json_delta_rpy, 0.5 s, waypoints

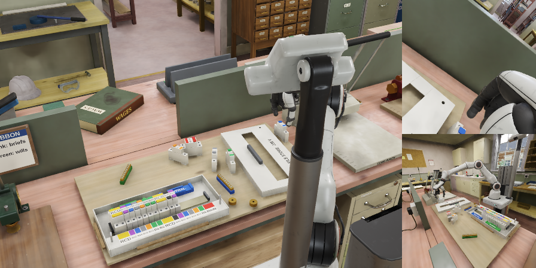R 705 -369 124, 0 1 -100, 100 -2 0, 43, tips 21 22 176, 22 111 178, 8 62 105, -14 57 94, -30 55 85. Base. Camera -524 566 1009, 77 -36 -53, -44 -90 -3

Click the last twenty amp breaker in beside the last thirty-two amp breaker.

{"arm": {"position": {"x": -0.5, "y": -1.3, "z": -26.2}, "rotation": {"roll": -0.4, "pitch": 0.2, "yaw": -0.5}, "grip": 0.24, "thumb": {"thumb_x": 0.1, "thumb_y": 7.9, "thumb_z": 0.1}, "index": {"index_x": 0.1, "index_y": -6.7, "index_z": 0.0}, "middle": {"middle_x": 0.0, "middle_y": -0.1, "middle_z": -0.3}, "ring": {"ring_x": -0.1, "ring_y": 0.1, "ring_z": 0.0}, "little": {"little_x": 0.4, "little_y": -0.1, "little_z": 0.0}}, "base": {"forward": -0.1, "left": -0.2, "turn_left": 0.0}}
